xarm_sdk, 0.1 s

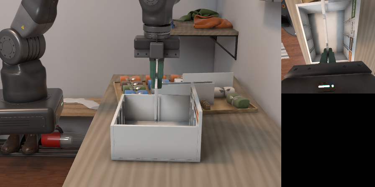R 472 -328 172, 1 6 -100, 99 -13 0, 4. Base. Camera 363 -1267 419, 7 96 -28, 100 -7 0
arm.set_servo_cartesian([471.5, -327.7, 172.1, -179.9, -3.6, 82.6])
arm.set_gripper_position(35)
base.move(0.0, 0.0, 0.0)

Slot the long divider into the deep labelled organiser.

arm.set_servo_cartesian([472.1, -326.5, 166.2, -180.3, -3.6, 82.6])
arm.set_gripper_position(3)
